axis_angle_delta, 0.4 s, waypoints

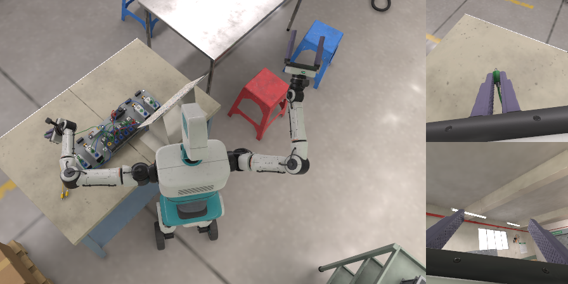R 382 -535 862, 74 -25 63, -13 -96 -23, 128. L 454 723 139, 29 60 -74, 94 -33 10, 13. Base. Camera -562 187 1995, 41 -18 -90, -19 -98 10

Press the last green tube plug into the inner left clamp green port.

right position: 0.0 0.0 0.0
left position: 4.7 -0.2 10.6; rotation: -0.97 -0.15 0.19 9.5; gripper: 0.0
base: 0.0 0.0 0.0
